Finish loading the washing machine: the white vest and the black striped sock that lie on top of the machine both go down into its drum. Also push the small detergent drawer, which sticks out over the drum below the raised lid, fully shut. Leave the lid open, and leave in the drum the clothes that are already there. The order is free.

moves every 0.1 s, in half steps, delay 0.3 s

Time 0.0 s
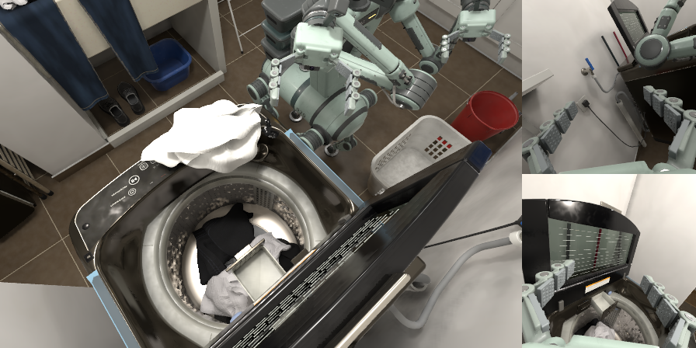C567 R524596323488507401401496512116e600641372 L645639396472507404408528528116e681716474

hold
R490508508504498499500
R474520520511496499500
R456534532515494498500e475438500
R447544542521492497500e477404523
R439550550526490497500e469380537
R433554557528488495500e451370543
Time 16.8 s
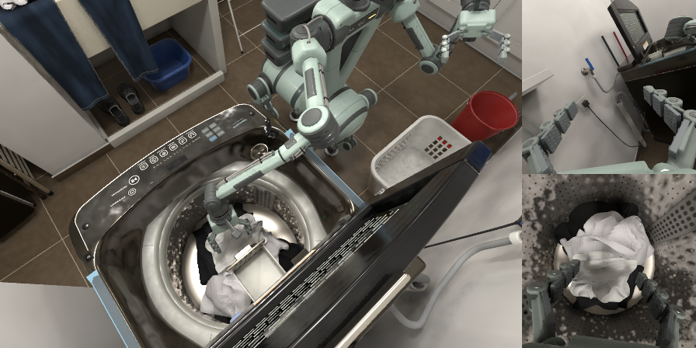C567 R481740292519592466411501454102e537643344 L645639396472507404408528528116e681715474

hold
hold
hold
hold
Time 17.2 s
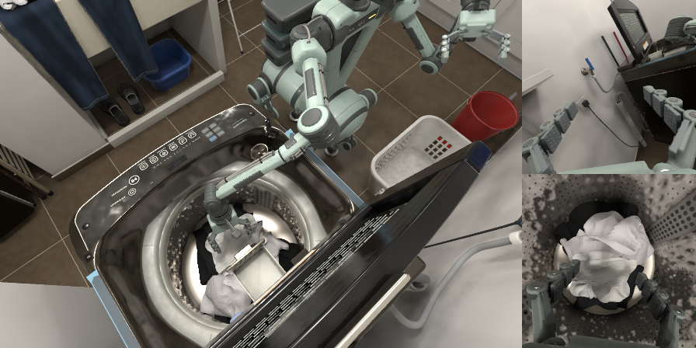C567 R481740292519592466411501454102e537643344 L645639396472507404408528528116e681715474

hold
R500496500500500500460
R502476499498498499460
R503452495495496497460
R506432493493494496500
R506418491491492495500e499452512
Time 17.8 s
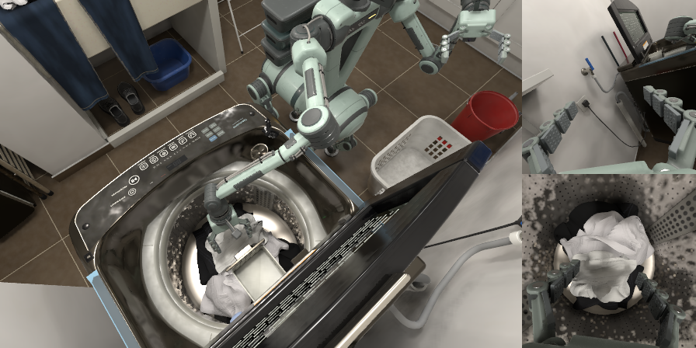C567 R481740292519592466411501454102e538642344 L645639396472507404408528528116e681715474

R507404489488490493460e495442517
R507396489488490493460e491442518
R506394487486488492460
R507394483484486490460
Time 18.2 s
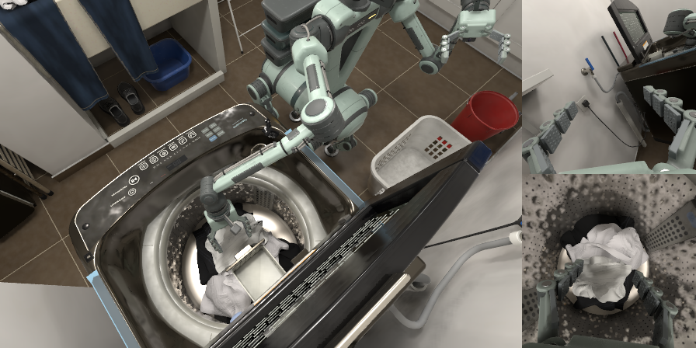C567 R482726291523590462413501450086e538635346 L645639396472507404408528528116e681716474

R509396475483484487460
R513402466481484487471
R524432457484488490500e478476513
R535462447491494494500e492490506
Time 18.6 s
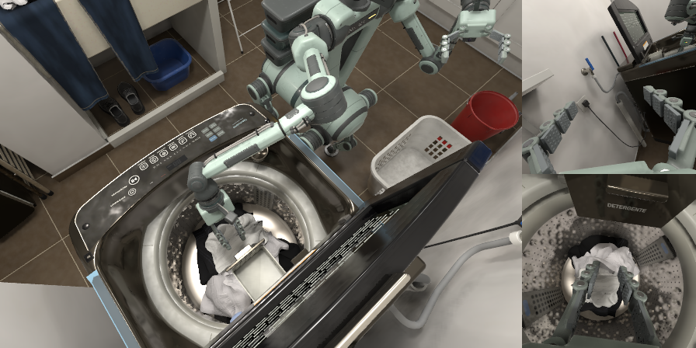C567 R484703288532583455418500443029e536623350 L645639396472507404408528528116e680716474

R539484448495498497500
R540496453
R539500455
R539500455
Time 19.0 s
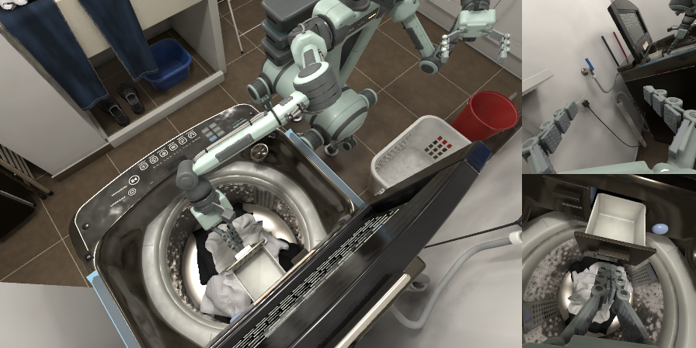C567 R489687279542576450424500435000e533617353 L644639396472507404408528528116e681716474

R539500455
R539500455
R534500459
R528500466e502510494
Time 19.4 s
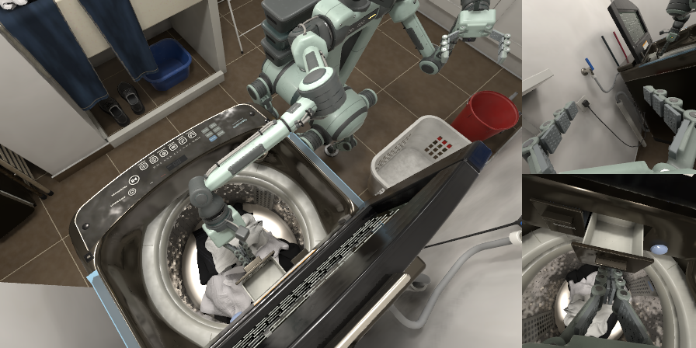C567 R497686269543575449424500435000e536620351 L645639396472507404408528528116e681715474

R521500475e499506496
R515500481e499506496
R512500485e499504498
R515500481
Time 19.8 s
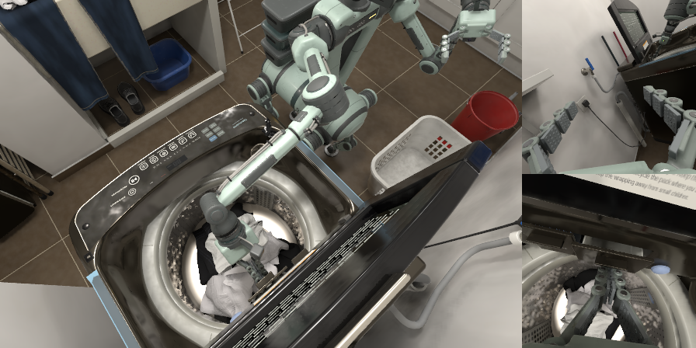C567 R505686260543575449424500435000e538623350 L645639396472507404408528528116e681715474

R518502480
R521502475
hold
R521502475
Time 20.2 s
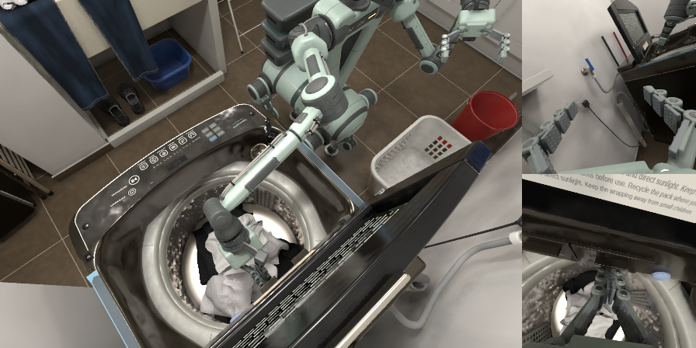C567 R506686258542576450424500435000e538624350 L644639397472507404408528528116e681716474

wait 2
R508496492497500497540
R497486512497500497540
R484468535499502498540
R472452559504504501540
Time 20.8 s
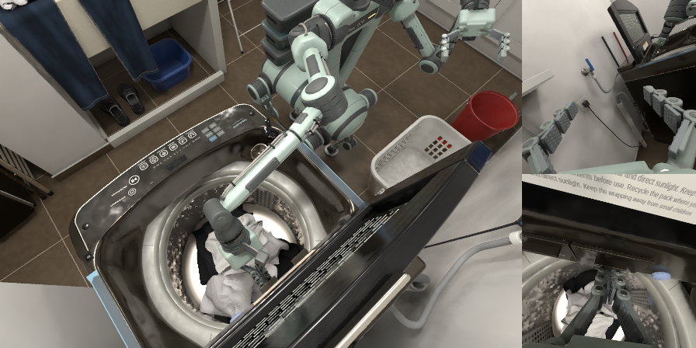C567 R506686258542576451424500435000e538625349 L644639397472507404408528528116e681716474

R475436562508504500540e512450526
R488422559510506501540e514446531
R498410555512506501540e522450533
R507406550512508501540e525456531
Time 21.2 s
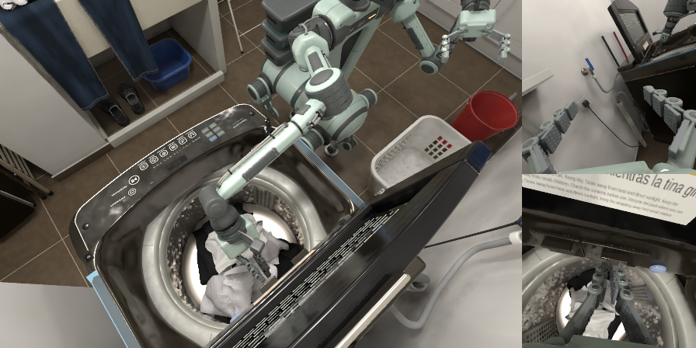C567 R503680265542576450423501436011e539619352 L645639396472507404408528528116e681715474

R513406545514508502540e525460530
R517406546514508502500e523464529
R516410554514508502500e525464531
R514418564514510502500e526466534
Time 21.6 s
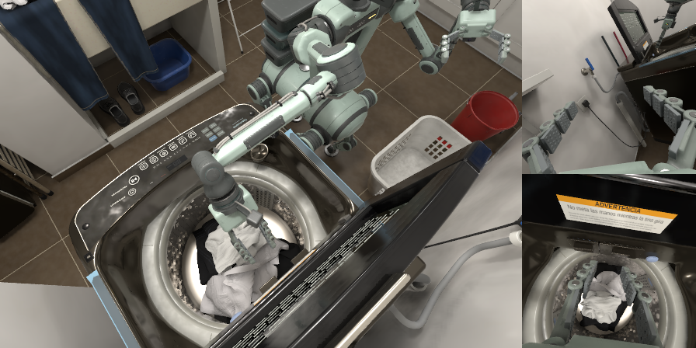C567 R502661277539580454420505441052e544608359 L644639396472507404408528528116e681715474

R511428573516510502500e529466537
R508440585516510502500
R506454595514510502500e534470542
R502466600514510502500e531460556
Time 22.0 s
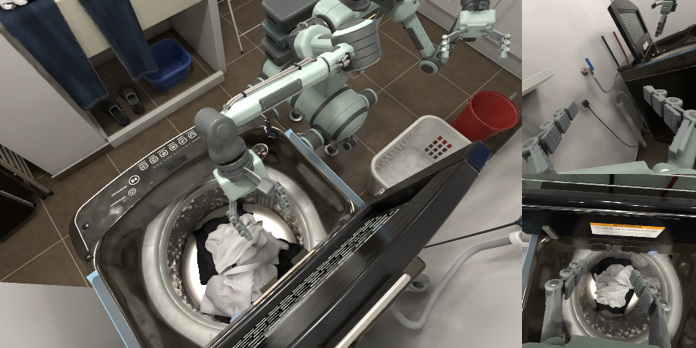C567 R505644287535584459416509446082e550600366 L645639396472507404408528528116e681716474

R499478603514508504500e529464555
R496488607514508504500e533476546
R494500606512508503500e534482542
R494506606512508503500e526474557
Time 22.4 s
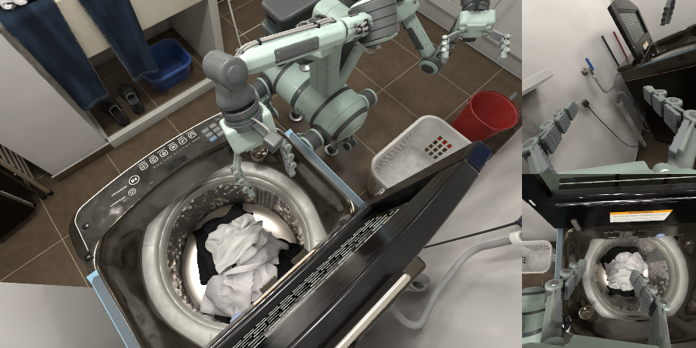C567 R507631308530589466411513455082e558593376 L645639396472507404408528528116e681715474

R492512606512508503500e522476556
R493516604512508503500e526488542
R493522594512506503500e525496530
R497526582512506503500e523500523
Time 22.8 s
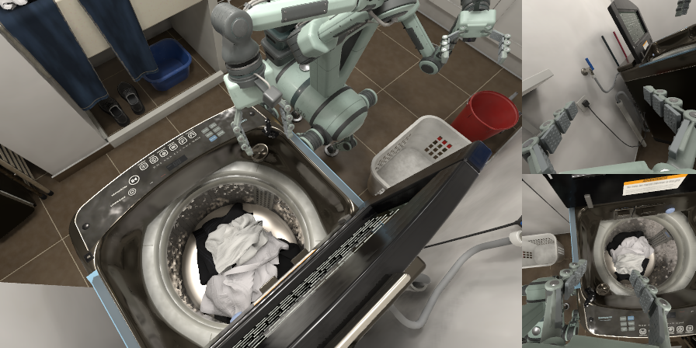C567 R506630331525592471408513462082e565587388 L645639396472507404408528528116e681715474

R497534565510506503500e521502516
R499540551
R497540532504502501500
R500536516504502501500
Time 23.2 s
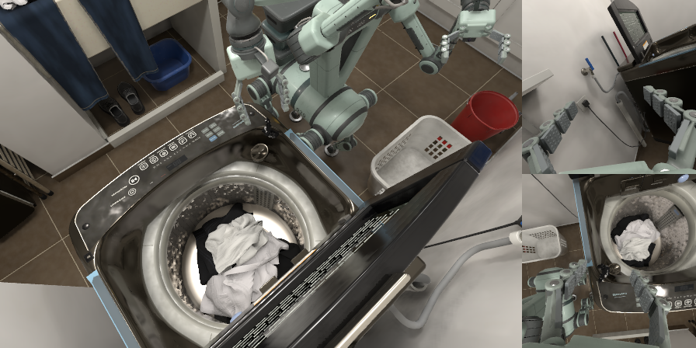C567 R505635351522594475406514469082e571585396 L645639396472507404408528528116e681715474

R500524506
hold
hold
hold
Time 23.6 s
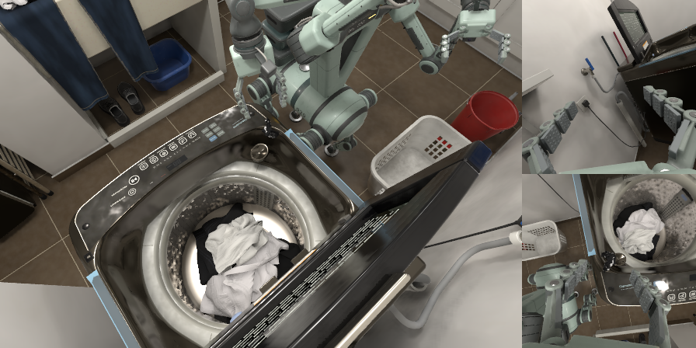C567 R504643359521595477405514471082e574586397 L645639396472507404408528529116e681715474

R503518495
R508536492
R509548488e509508490
R509550488e507508489
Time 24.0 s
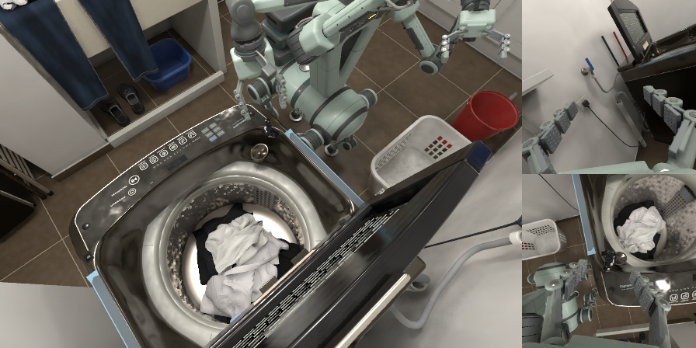C567 R505644359520595478405514471082e574587396 L645639396472507404408528528116e681715474

R509548488e507512488
R511546490e508514486
R508538492e507510488
R506530493e505508491
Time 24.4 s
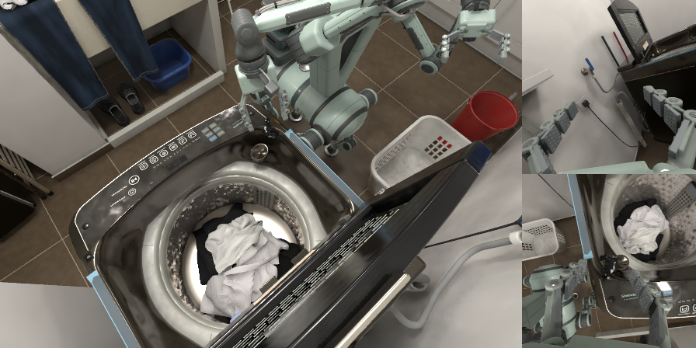C567 R507655357520595478405514471082e575589394 L644639396472507404408528528116e681715474

R503518495
hold
hold
hold
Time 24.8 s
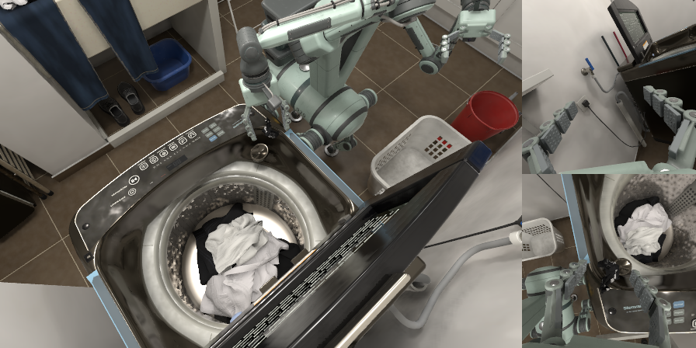C567 R508663355520595478405514471082e577591391 L644639396472507404408528528116e681715474

R500500500500500500460
R500500500500500500460
R500500500500500500460
R500500500500500500460
R500500500500500500460
R500500500500500500460
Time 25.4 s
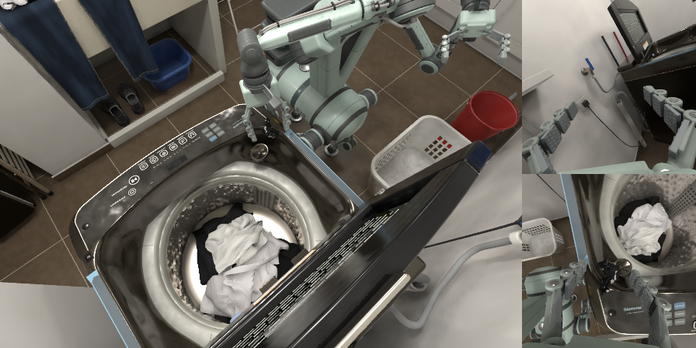C567 R508663355520595478405514471080e577591391 L645639396472507404408528528116e681715474

R500500500500500500460
R500500500500500500490
R500500500500500500490
R500500500500500500490
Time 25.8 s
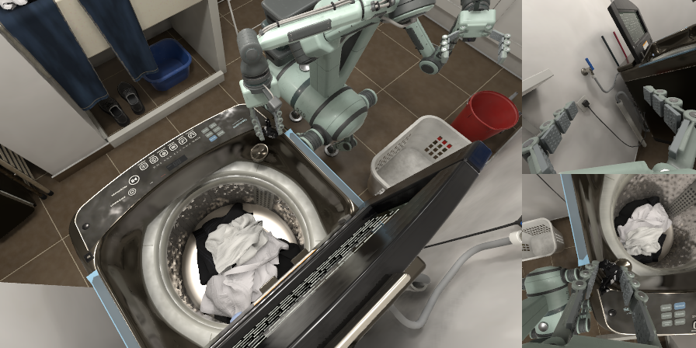C567 R508663355520595478405514471039e577591391 L645639396472507404408528528116e681715474

R499490498
R498472493
R495460482
R489456470
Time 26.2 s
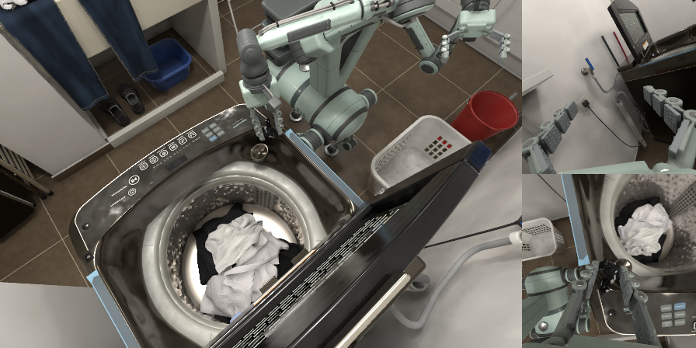C567 R508663355521595478405514471038e577591391 L645639396472507404408528529116e681716474

R487466463e483492493
R485472457e482494491
R486482461e486498490
Re493500496
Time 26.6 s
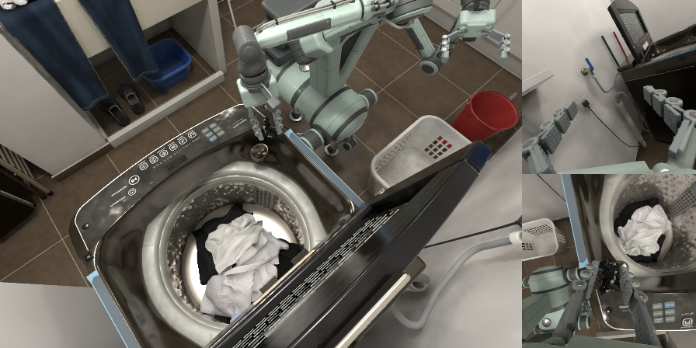C567 R507657351521596480406515471038e576591389 L645639396472507404408528529116e681715474

R492494490
hold
hold
hold
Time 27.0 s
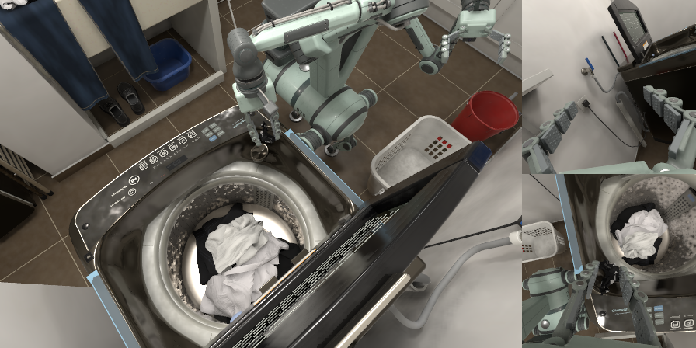C567 R506655346521595479406515470038e573591387 L645639396472507404408528528116e681715474

R485500488
R469502475
R458504464
R449508457e466498479
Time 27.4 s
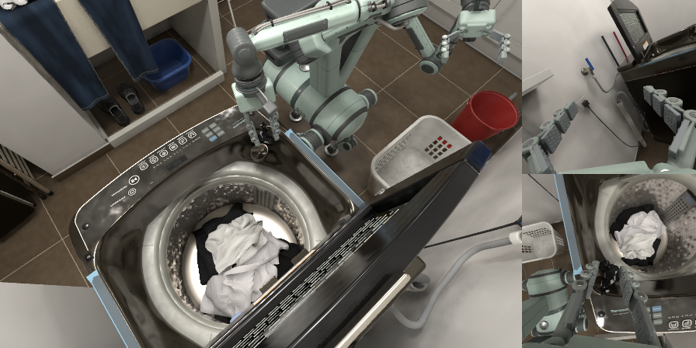C567 R505654345521595479406514470038e572591388 L645639396472507404408528529116e681715474

R449512457e463500478
R447514452e469506475
R448518455e469510471
R450524454e470512471
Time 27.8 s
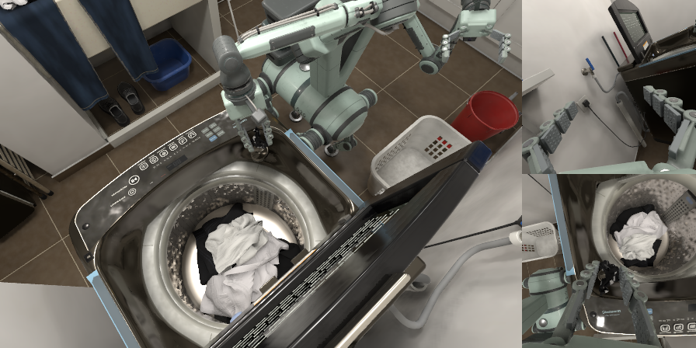C567 R500654340523595479406516469038e565590383 L645639397472507404408528528116e681716474

R450528454496506507500e472514472
R454532455e476516473
R460536458e479518471
R461540459e477520471
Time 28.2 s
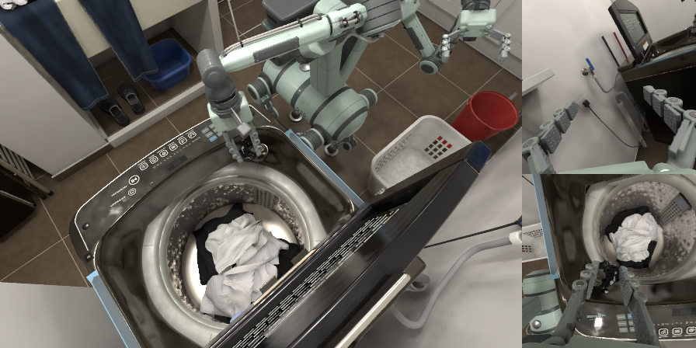C567 R493656333524595480407517469038e557591378 L645639397472507404408528528116e681716474

R464546457e483522473
R467552460e486522474
R471556469
R477556471
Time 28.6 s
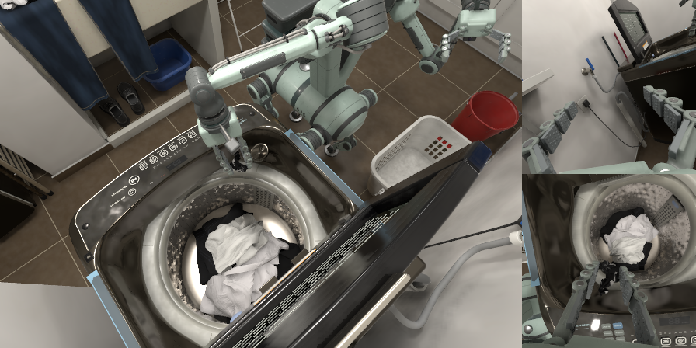C567 R488660327524595479407517469038e550594373 L645639397472506404408528528116e681716474

R481560472
R484562473
R488564476e499524479
R492564477e501522482
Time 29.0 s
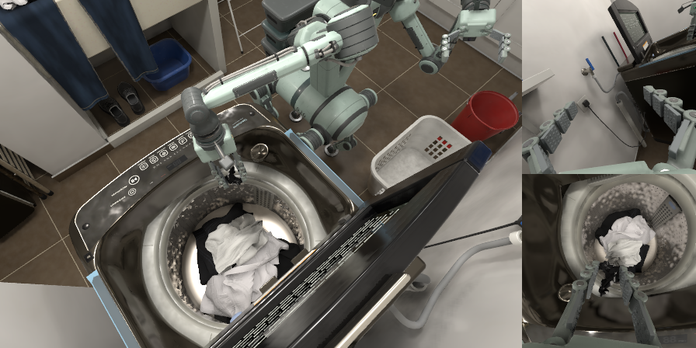C567 R484669320523595478406516469038e546597368 L645639397472507404408528528116e680716474

R495566480e503524480
R499568481e503526480
R500568484e505524481
R502568486e505526481
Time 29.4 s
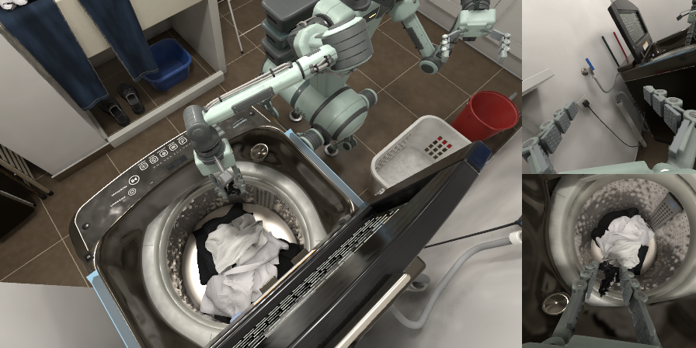C567 R483676316523595478406515469038e545601365 L645639397472507404408528528116e681716474

R501568488e505524481
R501562490e507524483
R501560490e507524483
R503564490e507524483
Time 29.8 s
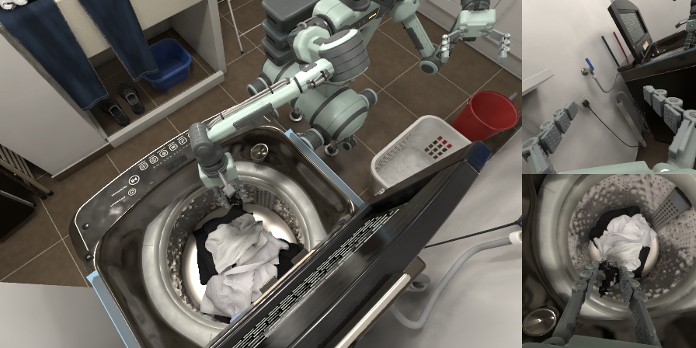C567 R485688312523595478406515469038e544605361 L645639396472507404408528528116e681716474

R503568490e507526483
R503570490e507526483
R502570492e507528483
R500570492e507528483
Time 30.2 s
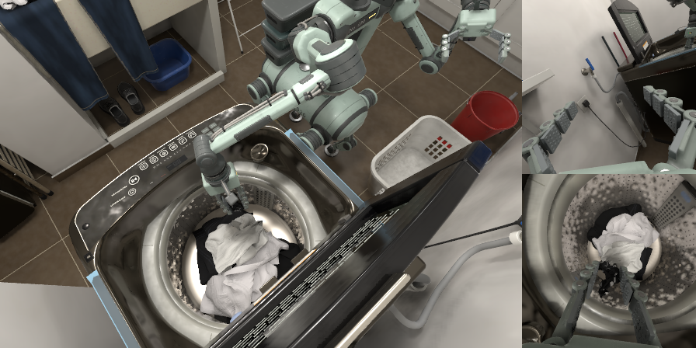C567 R485697310523595478406516469038e543608358 L645639397472507404408528528116e681715474

R502570492e504528485
R500570494
R500572494
R500572494
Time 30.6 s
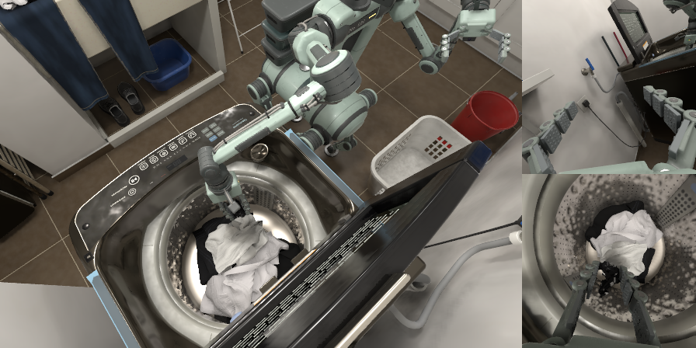C567 R486707309523595478406516469038e541613356 L645639397472507404408528528116e681716474

R499570498
R499570498
R499572498e500528485
R499576498e497528487
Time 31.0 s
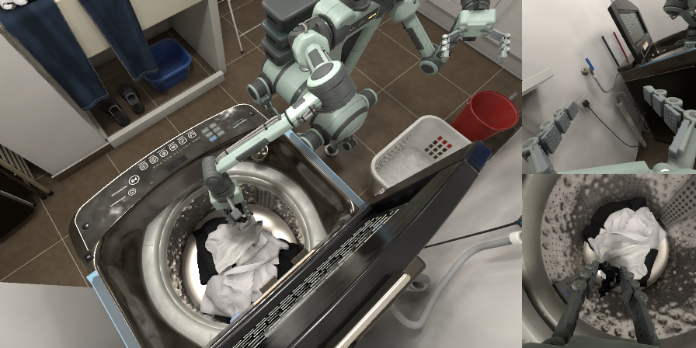C567 R487717307524595478406516469038e540618353 L645639397472507404408528528116e681716474

R498576499e500532485
R498578499e502534486
R496576499e502536486
R496578499e502538486
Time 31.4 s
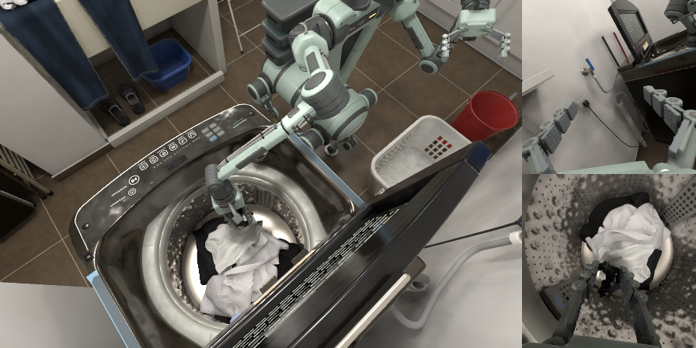C567 R488725306524594478406517469038e537622351 L645639397472507404408528528116e680716474

R496578501e499536487
R495576503e499536487
R495576503e499538487
R495578503e497538489
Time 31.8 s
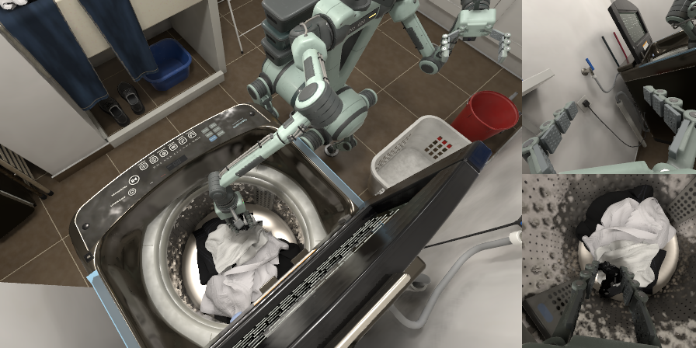C567 R488736305524594477406517469039e534627348 L645639397472507404408528528116e681716474

R493578502e499538489
R491572502e499538489
R493566502e498536491
R493560502e498532493
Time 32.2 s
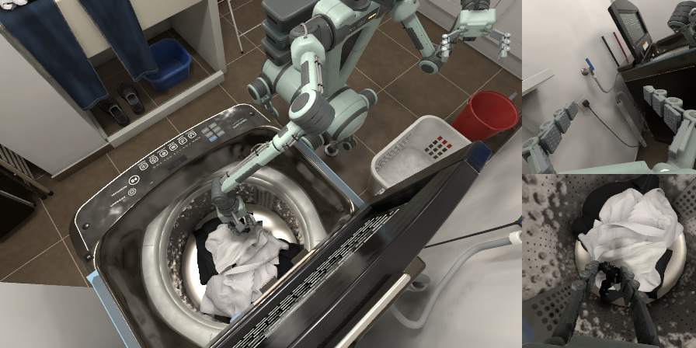C567 R489747305525594478407517469039e531633347 L645639397472507404408528528116e681716474

R493546502
R493534504
hold
hold
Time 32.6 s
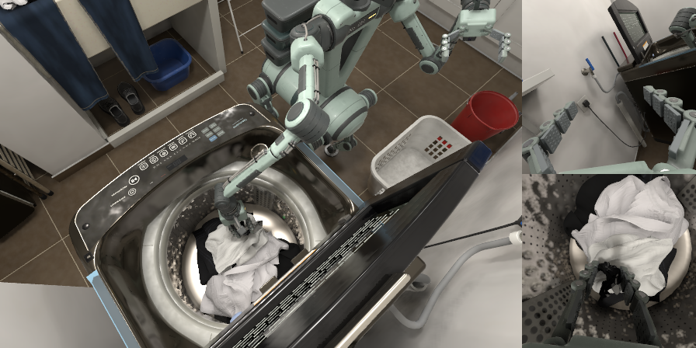C567 R488756305523595477406516470040e530639345 L645639397472507404408528528116e681715474

hold
R500500500500500500500
hold
hold
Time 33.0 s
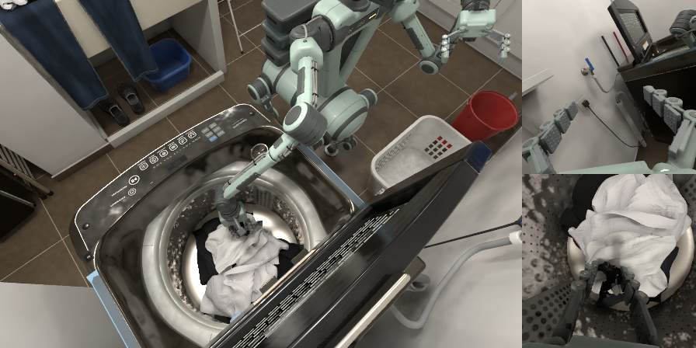C567 R488759305523595478406515470040e529641345 L645639396472507404408528528116e681715474

hold
hold
R500500500499500502540
R500500500499500502540
R500500500500502500540
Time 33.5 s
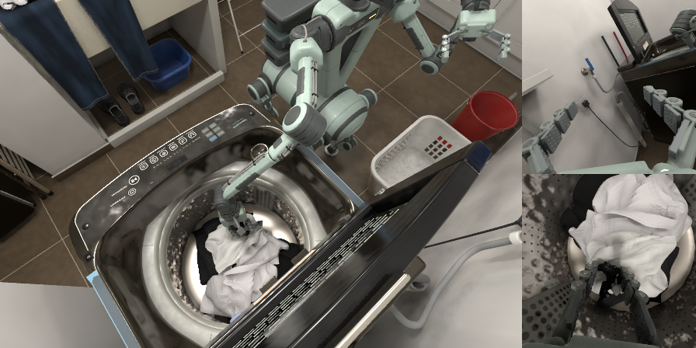C567 R488759305523595478406516470040e529641345 L645639396472507404408528528116e681715474

R500500500500502500540
R500500500501500502539
hold
R500502500500500500500
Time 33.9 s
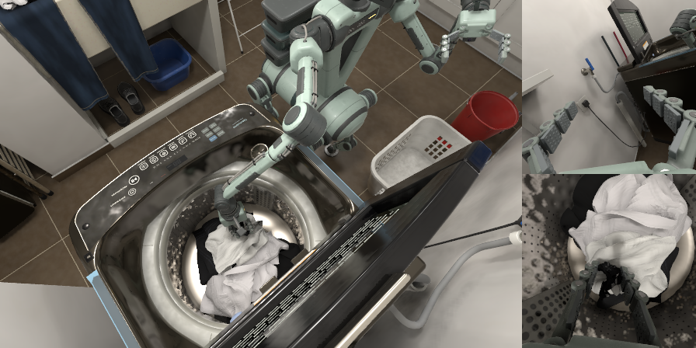C567 R488759305523595478406516470042e528641345 L645639396472507404408528529116e681715474

hold
R500494500499500502500
R497476503501502504500
R495458505
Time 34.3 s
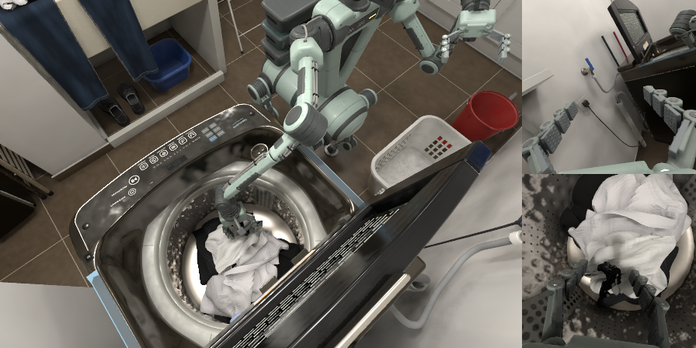C567 R488759305523595478406515470081e529641345 L645639396472507404408528528116e681715474

R497440505
R498424501e521450514
R500412500e524446517
R500404500e528448518
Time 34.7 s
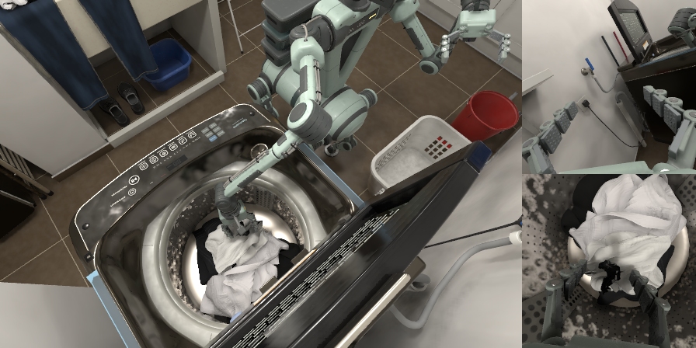C567 R488755305521595478405514471081e532638345 L645639396472507404408528528116e681715474

R501400498e530450520
R502400499e527452522
R503402497e523454523
R503400497499500498500e518456524
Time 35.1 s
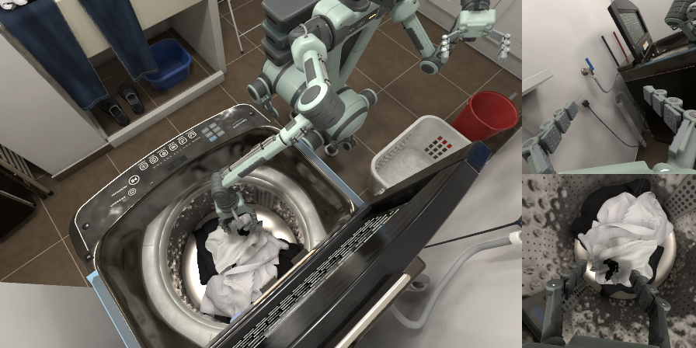C567 R487735306520595478405514471081e537627349 L645639396472507404408528528116e681715474

R502400499497500497500e514456526
R502400499497500495500e507456527
R501400496495500495500e501458527
R501400496493498494500e499458529
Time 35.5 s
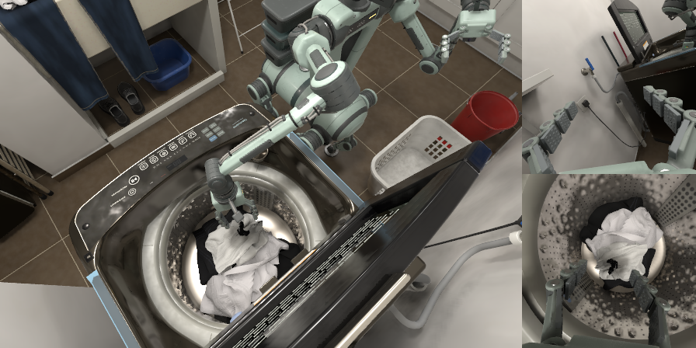C567 R487712305521595477405514471081e542616354 L644639396472507404408528528116e681715474

R501400498492498492500e494460529
R500400500490500491500e489460532
R498400499490500489500e484460535
R498400501489500489500e480462534
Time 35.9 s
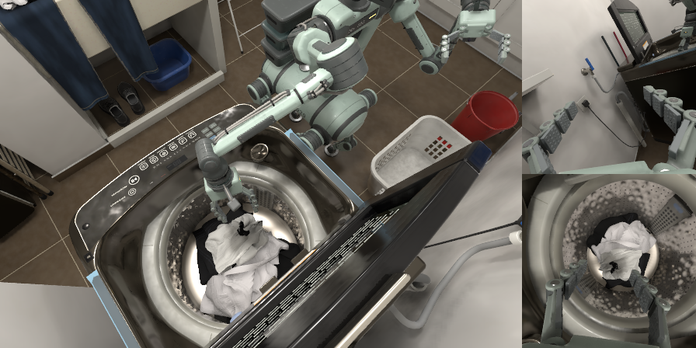C567 R488690305524593473406516470081e544606360 L645639396472507404408528528116e681716474

R495404505489500489500e478462536
R494408509487500488500e474464534
R492416508487500488500e472470534
R492426508489500489500e473474530
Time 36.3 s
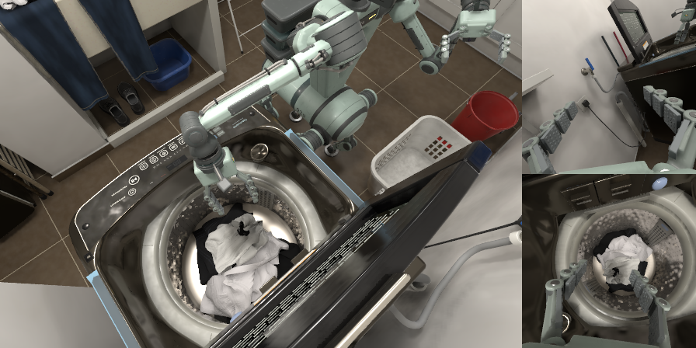C567 R487668305531589466407521469081e541598368 L645639396472507404408528529116e681715474

R492436508490500489500e474478526
R492444508490500491500
R492454508492500492500
R494464507493500494500
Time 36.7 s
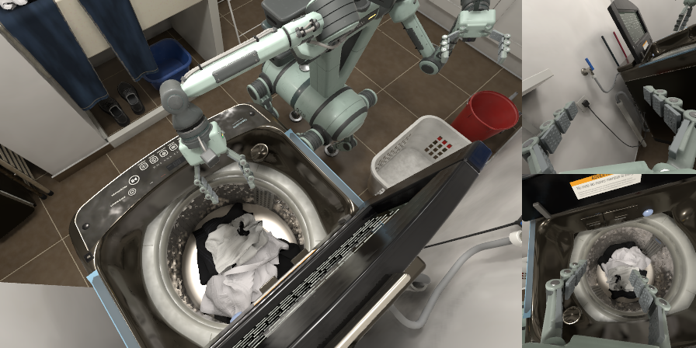C567 R486649307538582458409526467081e535591375 L645639396472507404408528529116e681716474

R497482503
hold
hold
hold
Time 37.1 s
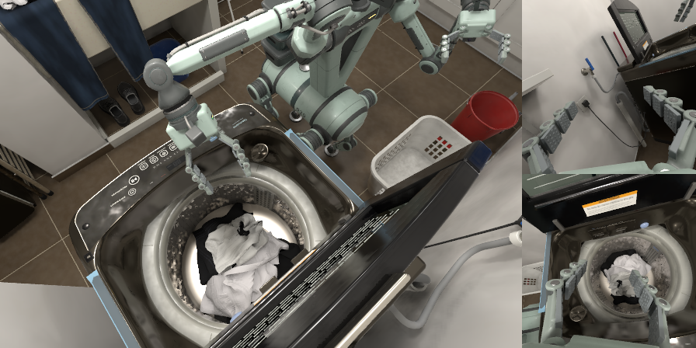C567 R484638309543577453411529465081e532587379 L645639396472507404408528529116e681716474

hold
hold
hold
hold
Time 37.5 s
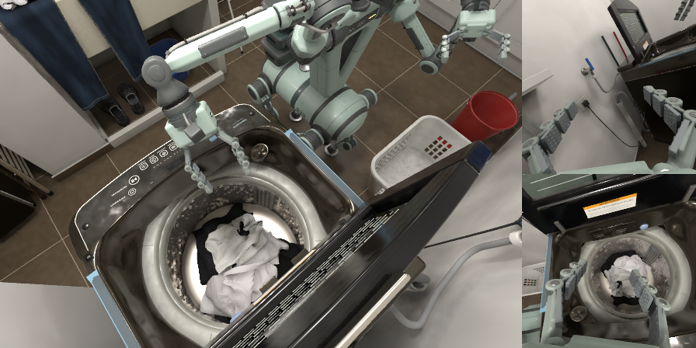C567 R484638309543577453411529465081e532587380 L645639396472507404408528529116e681715474

hold
hold
hold
hold
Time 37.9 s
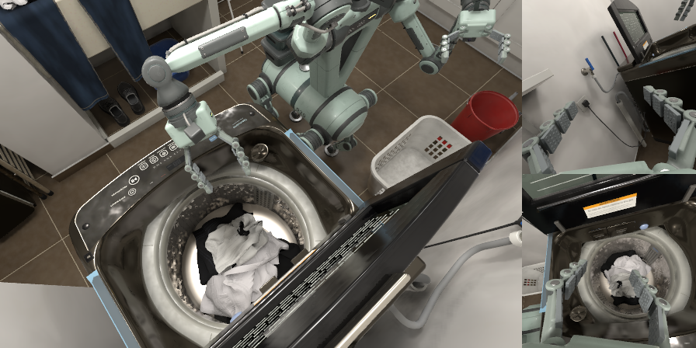C567 R484638309543577453411529465081e532587380 L645639396472507404408528528116e681715474

hold
hold
hold
hold
